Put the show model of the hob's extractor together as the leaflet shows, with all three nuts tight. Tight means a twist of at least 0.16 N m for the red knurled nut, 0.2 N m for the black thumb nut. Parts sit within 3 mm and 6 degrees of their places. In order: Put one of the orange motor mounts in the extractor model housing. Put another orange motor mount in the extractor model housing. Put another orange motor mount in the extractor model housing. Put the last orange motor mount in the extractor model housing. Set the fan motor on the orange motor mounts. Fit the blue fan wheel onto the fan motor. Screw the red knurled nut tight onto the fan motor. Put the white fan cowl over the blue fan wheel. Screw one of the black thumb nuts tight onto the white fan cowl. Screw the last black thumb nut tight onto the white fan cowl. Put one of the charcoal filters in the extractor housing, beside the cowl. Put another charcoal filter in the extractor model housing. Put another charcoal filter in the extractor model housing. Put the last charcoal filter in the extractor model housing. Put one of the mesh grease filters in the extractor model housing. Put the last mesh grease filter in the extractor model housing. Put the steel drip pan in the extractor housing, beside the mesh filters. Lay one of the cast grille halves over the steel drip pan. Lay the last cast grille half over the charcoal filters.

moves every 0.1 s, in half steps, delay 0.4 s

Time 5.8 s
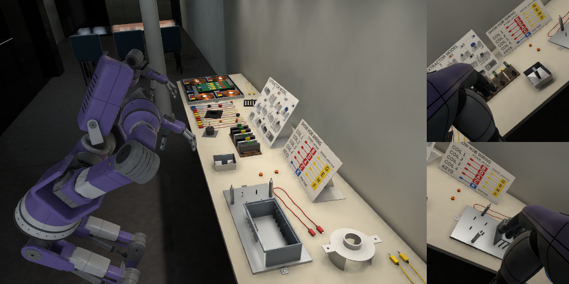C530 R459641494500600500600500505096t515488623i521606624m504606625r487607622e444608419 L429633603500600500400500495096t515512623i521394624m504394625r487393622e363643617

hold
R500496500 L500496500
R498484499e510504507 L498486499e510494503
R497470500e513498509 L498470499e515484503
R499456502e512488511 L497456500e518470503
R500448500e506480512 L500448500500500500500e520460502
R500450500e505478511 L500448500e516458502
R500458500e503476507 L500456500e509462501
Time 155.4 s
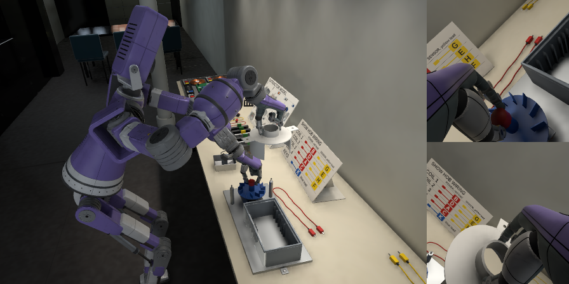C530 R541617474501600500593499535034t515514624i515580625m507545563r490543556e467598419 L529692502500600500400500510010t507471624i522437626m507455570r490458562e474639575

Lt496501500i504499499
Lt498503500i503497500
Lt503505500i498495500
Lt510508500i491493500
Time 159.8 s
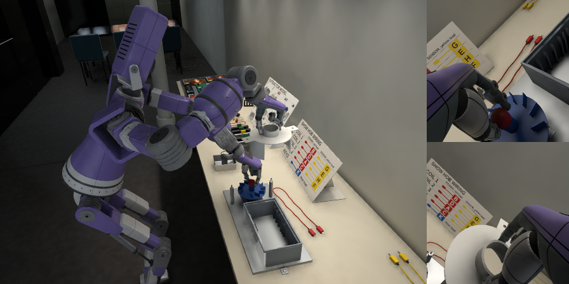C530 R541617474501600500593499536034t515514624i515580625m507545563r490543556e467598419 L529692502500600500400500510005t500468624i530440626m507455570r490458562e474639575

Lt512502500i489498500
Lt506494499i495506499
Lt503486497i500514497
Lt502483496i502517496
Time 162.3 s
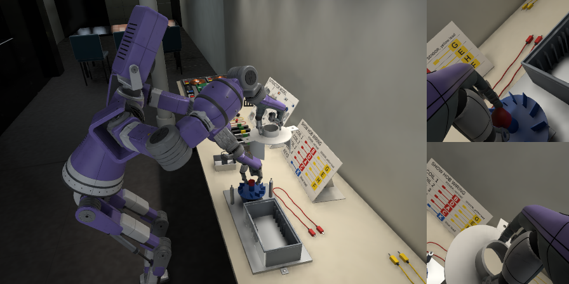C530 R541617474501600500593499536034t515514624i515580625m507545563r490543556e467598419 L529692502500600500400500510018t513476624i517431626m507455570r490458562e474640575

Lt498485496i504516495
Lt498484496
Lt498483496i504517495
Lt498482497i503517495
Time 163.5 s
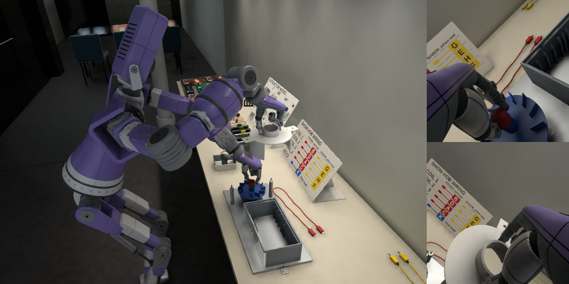C530 R541617473501600500593499535034t515514624i515580625m507545563r490543556e467598419 L529692502500600500400500510004t501467624i528441626m507455570r490458562e474639574

Lt512508500i488493500
Lt514507500i486494500
Lt510501499i490499499
Lt506493498i496507498
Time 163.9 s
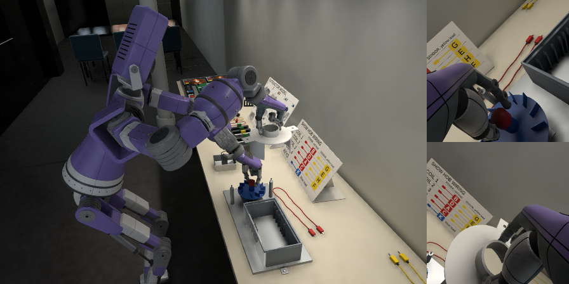C530 R541617474501600500593499536034t515514624i515580625m507545563r490543556e467598419 L529692502500600500400500510008t499469624i531438626m507455570r490458562e474640575

Lt503485497i500515497
Lt502483497i502516497
Lt498485496i502516496
Lt498485496i503516495
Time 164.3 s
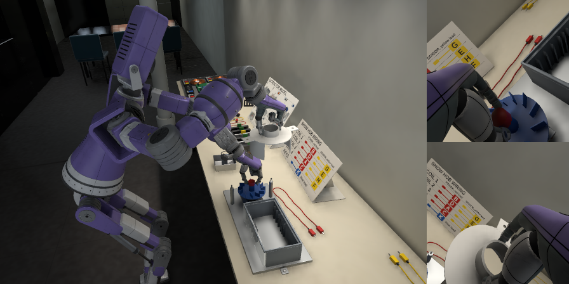C530 R541617474501600500593499535034t515514624i515580625m507545563r490543556e467598419 L529692502500600500400500510016t514475624i516432625m507455570r490458562e474640575

Lt498484496i504516495
Lt497483496
Lt498482496i504517495
Lt499481496i503517495
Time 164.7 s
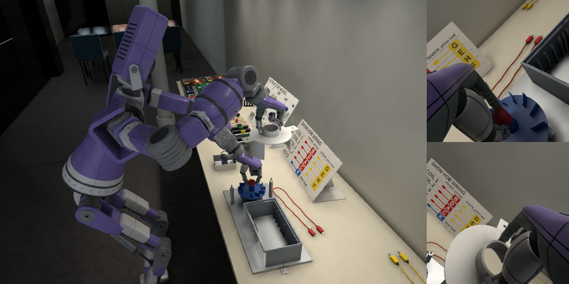C530 R541617474501600500593499535034t515514624i515580625m507545563r490543556e467598419 L529692502500600500400500510012t514472624i516435626m507455570r490458562e474639575

Lt500481497i501518495
Lt502481497i499517495
Li497517495
Lt497498500i503501500
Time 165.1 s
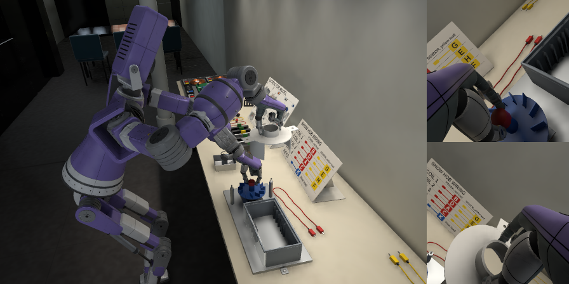C530 R541617474501600500593499536034t515514624i515580625m507545563r490543556e467598419 L529692502500600500400500510010t507471624i522437626m507455570r490458562e474639574

Lt496501500i505498500
Lt497502500i503497500
Lt503505500i498495500
Lt510508500i490493500
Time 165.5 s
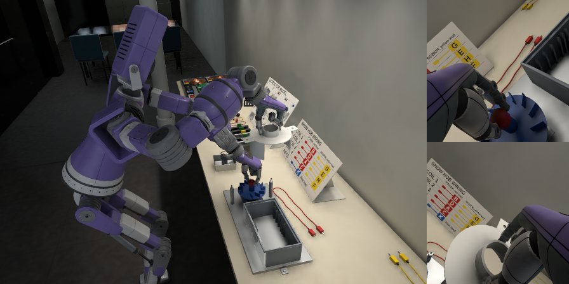C530 R541617473501600500593499535034t515514624i515580625m507545563r490543556e467598419 L529692502500600500400500510004t501467624i528441626m507455570r490458562e474639574

Lt515508500i486493500
Lt513504499i488497499
Lt507496499i493504499
Lt503488497i499512497
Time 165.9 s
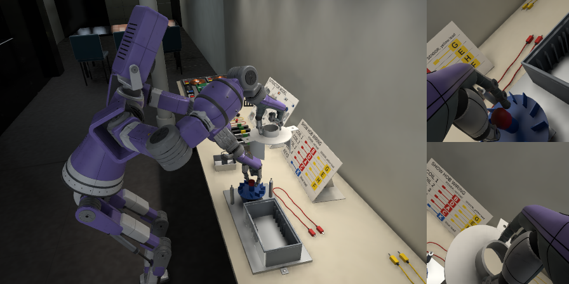C530 R541617474501600500593499536034t515514624i515580625m507545563r490543556e467598419 L529692502500600500400500510010t501471624i529436626m507455570r490458562e474640575

Lt502483497i502516497
Lt498485497i503516496
hold
Lt497485496i503516495
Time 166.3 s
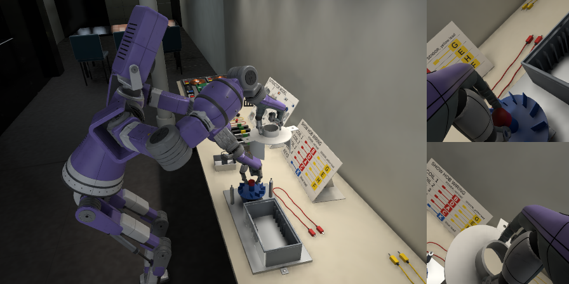C530 R541617474501600500593499536034t515514624i515580625m507545563r490543556e467598419 L529692502500600500400500510014t515474624i515434625m507455570r490458562e474640575

Lt498484496i504516495
Lt498483496i504517495
Lt499482497i503517495
Lt500481497i501517495
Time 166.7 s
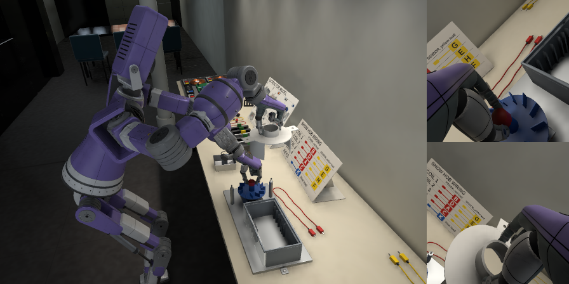C530 R541617474501600500593499535034t515514624i515580625m507545563r490543556e467598419 L529692502500600500400500510012t513472624i517435626m507455570r490458562e474639575

Lt502481497i499517495
hold
Lt498498500i503502500
Lt496501500i504499500
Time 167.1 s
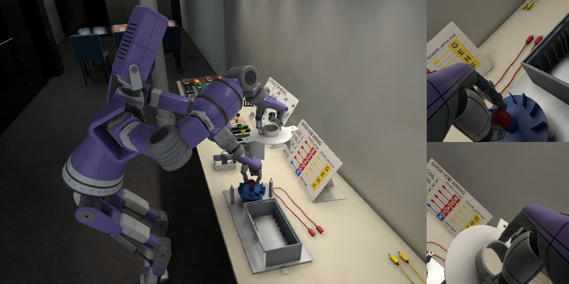C530 R541617474501600500593499535034t515514624i515580625m507545563r490543556e467598419 L529692502500600500400500510008t506470624i524438626m507455570r490458562e474640574

Lt496501500i504498500
L500502500t500504499i500496499
Lt507507500i493493500
Lt513508500i487493500
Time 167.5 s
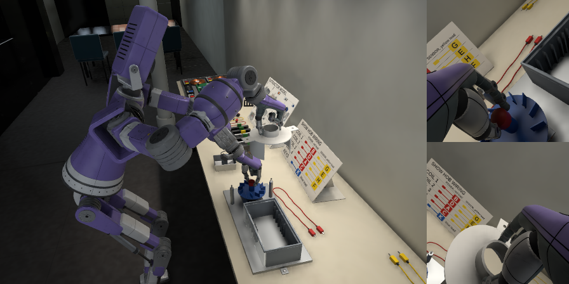C530 R541617474501600500593499536034t515514624i515580625m507545563r490543556e467598419 L529692502500600500400500510005t501468624i529440626m507455570r490458562e474639574

Lt514506500i486495500
Lt510500499i492501499
Lt505491498i497509498
Lt502484497i501516497
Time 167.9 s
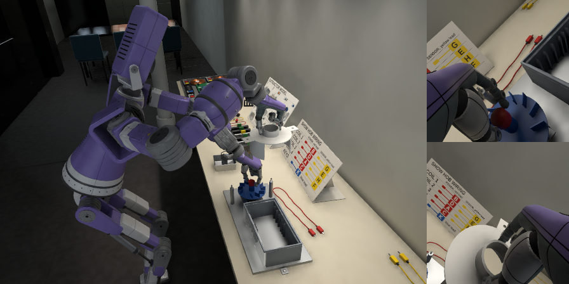C530 R541617474501600500593499536034t515514624i515580625m507545563r490543556e467598419 L529692502500600500400500510013t503473624i526434626m507455570r490458562e474640575

Lt498484497i502517496
hold
Lt498485496i504516495
Lt498484496
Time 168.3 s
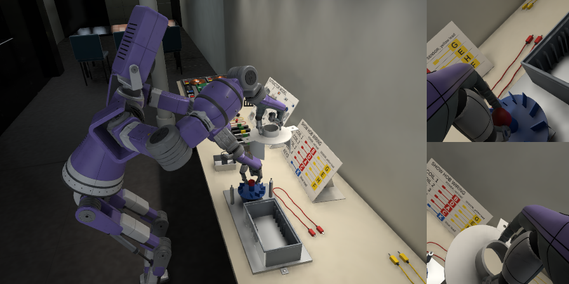C530 R541617474501600500593499536034t515514624i515580625m507545563r490543556e467598419 L529692502500600500400500510013t515473623i515434625m507456570r490458562e474640575

Lt498483496i504517495
Lt499482496i503517495
Lt500482497i503517495
Lt501481497i501517495
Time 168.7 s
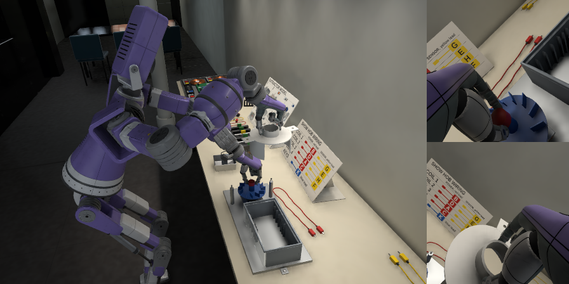C530 R541617473501600500593499536034t515514624i515580625m507545563r490543556e467598419 L529692502500600500400500510011t511472624i518436626m507455570r490458562e474640574

Li499517495
Lt497497500i502503500
Lt497500500i503500500
Lt496502500i504498500
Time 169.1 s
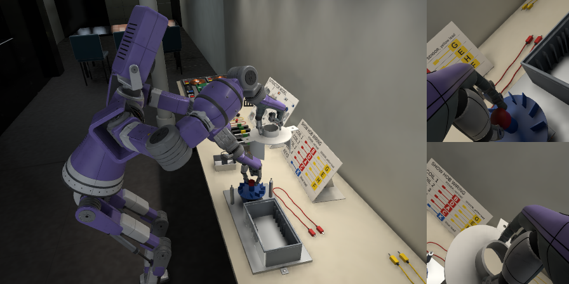C530 R541617474501600500593499536034t515514624i515580625m507545563r490543556e467598419 L529692502500600500400500510006t504468624i526439626m507455570r490458562e474640574

Lt499503500i502497500
Lt505506500i496494500
Lt511508500i489493500
Lt515507500i486494500
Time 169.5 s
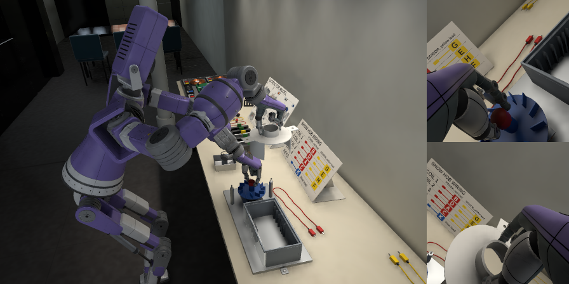C530 R541617474501600500593499536034t515514624i515580625m507545563r490543556e467598419 L529692502500600500400500510005t499467624i530440626m507455570r490458562e474640574

Lt511502499i489498499
Lt507494499i495506499
Lt503487497i500513497
Lt502483497i502517496
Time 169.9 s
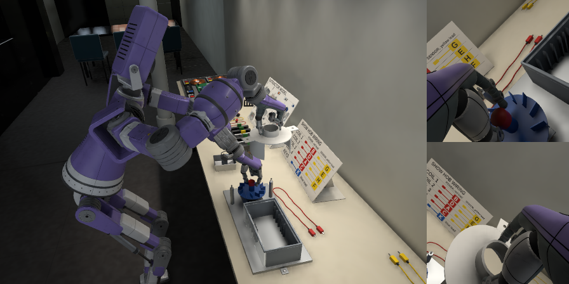C530 R541617474501600500593499536034t515514624i515580625m507545563r490543556e467598419 L529692502500600500400500510015t507474624i524433626m507455570r490458562e474640575

Lt498485497
Lt497485496
Lt497484496i503516495
Lt498483496i504517495
Lt498482496i504517495
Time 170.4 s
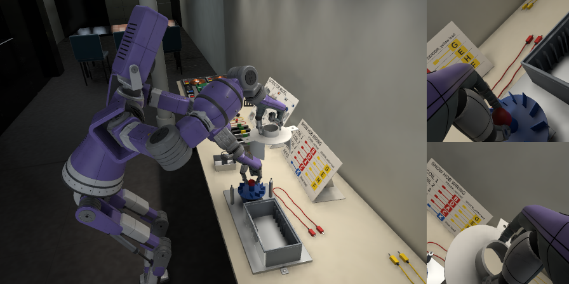C530 R541617474501600500593499536034t515514624i515580625m507545563r490543556e467598419 L529692502500600500400500510013t515473624i516435625m507455570r490458562e474640575

Li503517495
Lt501481497i502518495
Lt502481497
Li498517495
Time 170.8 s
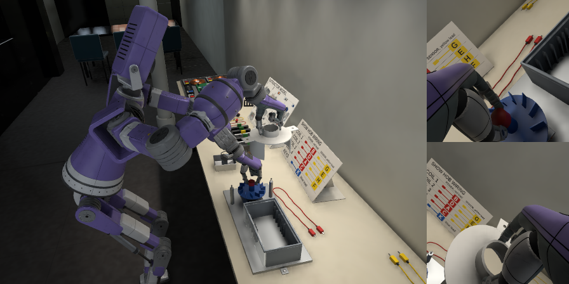C530 R541617473501600500593499535034t515514624i515580625m507545563r490543556e467598419 L529692502500600500400500510011t509471624i519436626m507455570r490458562e474640574

Lt497498500i503502500
Lt496501500i505499500
Lt497502500i504498499
Lt501505500i498495500
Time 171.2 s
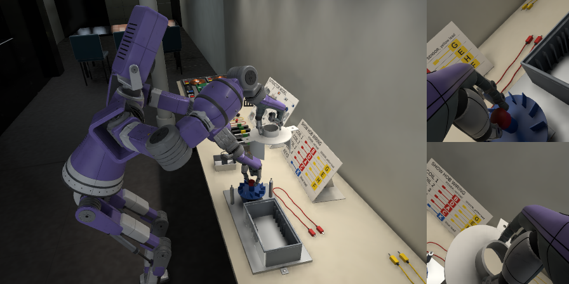C530 R541617474501600500593499536034t515514624i515580625m507545563r490543556e467598419 L529692502500600500400500510005t502467624i527440626m507455570r490458562e474640574

Lt508508500i491493500
Lt514508500i486493500
Lt514505500i488495500
Lt509498499i493502499
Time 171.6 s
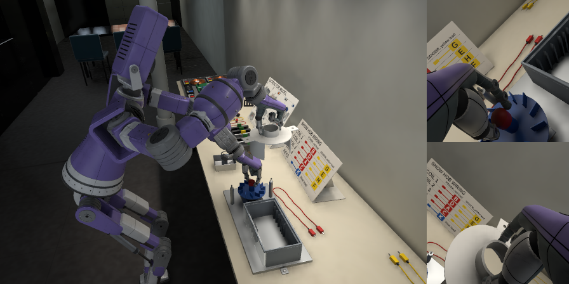C530 R541617474501600500593499536034t515514624i515580625m507545563r490543556e467598419 L529692502500600500400500510006t498468624i532439625m507455570r490458562e474640575

Lt504489498i498511498
Lt502483496i501517496
Lt498484496i502516496
hold
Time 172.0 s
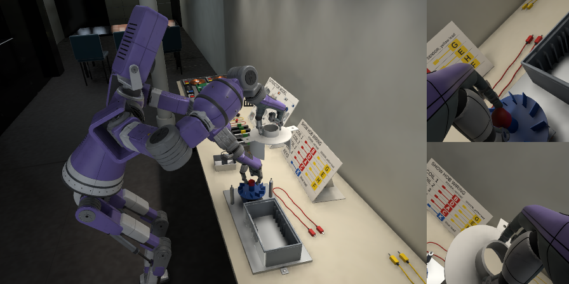C530 R541617474501600500593499536034t515514624i515580625m507545563r490543556e467598419 L529692502500600500400500510018t514476624i517431626m507455570r490458562e474640575

Lt498485496i503516495
hold
Lt498484496i503516495
Li503516495
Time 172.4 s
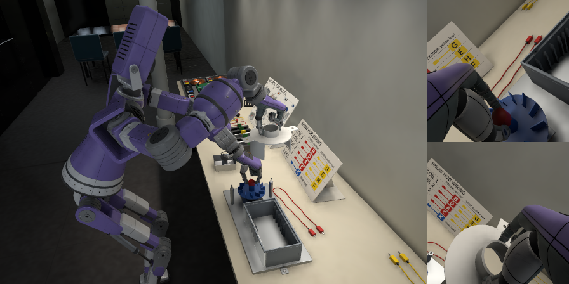C530 R541617474501600500593499535034t515514624i515580625m507545563r490543556e467598419 L529692502500600500400500510012t514472624i515435625m507455570r490458562e474640575

Lt499483496i503516495
hold
Lt500483496
Lt498499500i502501500
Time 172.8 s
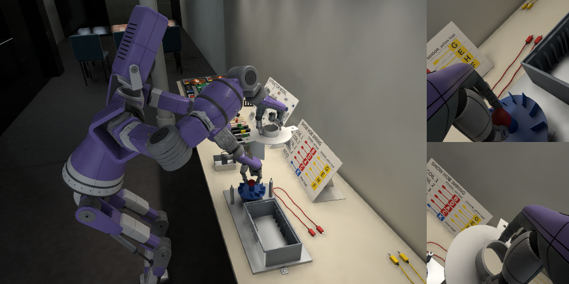C530 R541617473501600500593499536034t515514624i515580625m507545563r490543556e467598419 L529692502500600500400500510012t512472624i517435625m507455570r490458562e474640574

Lt498502500i503499500
Lt497503500i503497500
Lt500503500i501497500
Lt503503500i497497500
